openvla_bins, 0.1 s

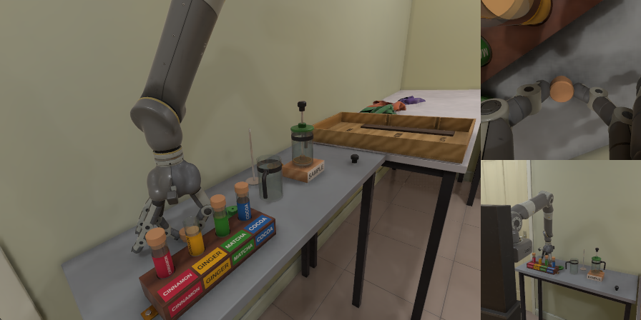R -130 165 572, 10 92 37, -98 16 -12, 25, tips 0 -25 175, 30 106 171, 0 24 178, -30 111 167. Base. Camera 382, -10 -93 -36

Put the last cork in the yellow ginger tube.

127 116 122 128 128 128 18 128 128 128 128 128 128 128 128 128 128 126 129 128 128 128
